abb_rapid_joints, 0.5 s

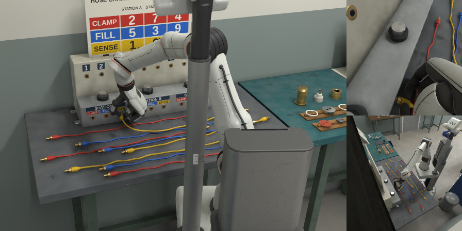R joints -43 21 99 -37 61 122, 556 394 31, 19 52 -83, 26 -84 -47, 1, tips 22 51 154, 26 83 157, 9 64 89, -14 62 79, -31 60 72. Torso joints 451. Base. Camera -1028 272 926, 87 -5 -49, -5 -100 2
MoveAbsJ [-43.3,20.9,99.0,-37.0,61.0,121.7], vmax, fine, tool0;
g_MoveTo 1.3;
Set_thumb [21.6,51.2,154.1];
Set_index [25.6,83.1,156.7];
Set_middle [9.2,64.5,89.0];
Set_ring [-14.2,61.7,78.7];
Set_little [-31.2,59.8,71.7];
Set_torso [450.8];
Set_base [0.0,0.0,0.0];

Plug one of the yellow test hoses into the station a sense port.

MoveAbsJ [-43.3,21.0,99.0,-37.0,61.1,121.7], vmax, fine, tool0;
g_MoveTo 7.6;
Set_thumb [22.6,46.3,154.0];
Set_index [25.1,87.6,156.6];
Set_middle [9.2,63.0,96.5];
Set_ring [-14.2,59.7,82.7];
Set_little [-30.7,57.8,75.7];
Set_base [-0.1,-0.1,0.0];
